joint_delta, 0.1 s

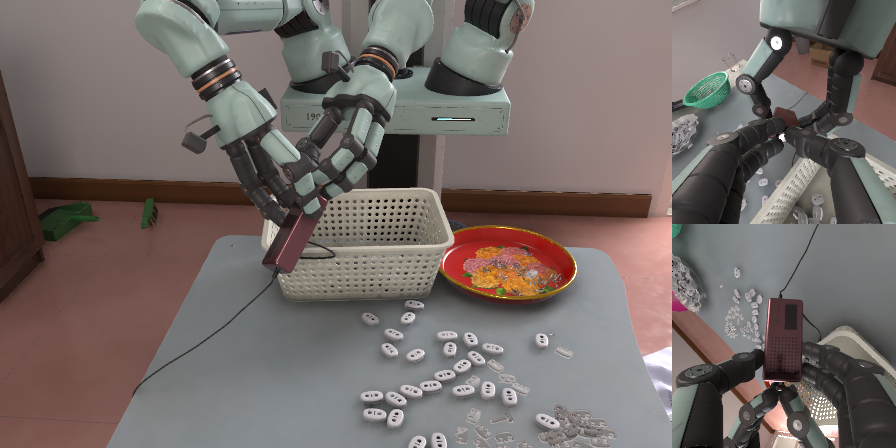R joints 21 74 74 47 147 -93 6, 812 -118 192, 13 51 -85, -70 -56 -45, 43, tips 0 -35 176, 15 31 178, -15 31 178. L joints -43 51 -30 95 133 12 -66, 778 -92 217, 70 -37 -61, -59 -77 -22, 0, tips 0 12 176, 15 -7 176, -15 -11 178. Torso joints 354. Camera 1567 12 572, -88 -9 -47, -10 100 -1

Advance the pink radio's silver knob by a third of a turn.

R501499501503500501500485t500530489i500476492m500477493 L503512502488501499504500t500496499i500499501m500505498
